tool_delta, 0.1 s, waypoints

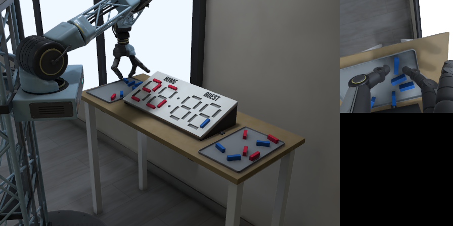R -234 774 2117, 3 100 1, 89 -3 45, 31, tips 0 -28 176, 30 121 160, 0 26 178, -30 122 160. Base. Camera 822, 0 43 90, 100 -1 0

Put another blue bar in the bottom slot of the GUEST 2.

R501500516500500501485t500508500i500504496m500492500r500503497 B500500501
